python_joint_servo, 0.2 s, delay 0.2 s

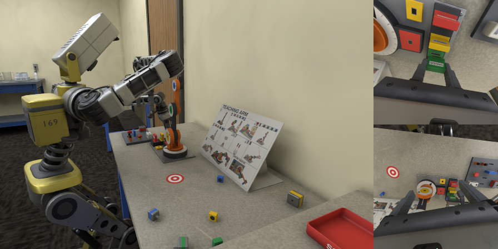R joints 120 20 -95 105 -62 88 -97, 353 -22 1015, 0 0 -100, 0 100 0, 110. L joints 73 17 -75 79 -117 86 -140, 542 41 828, 23 -7 -97, 32 95 0, 41. Torso joints 330. Base. Camera -201 -947 1242, 64 71 -29, 74 -67 -1
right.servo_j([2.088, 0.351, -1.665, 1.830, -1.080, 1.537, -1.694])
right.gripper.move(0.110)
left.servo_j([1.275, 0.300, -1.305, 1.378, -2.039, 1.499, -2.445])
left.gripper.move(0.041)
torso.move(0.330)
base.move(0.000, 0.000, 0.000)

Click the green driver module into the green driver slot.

right.servo_j([2.088, 0.352, -1.665, 1.831, -1.080, 1.536, -1.694])
left.servo_j([1.268, 0.294, -1.310, 1.373, -2.046, 1.487, -2.443])
left.gripper.move(0.001)
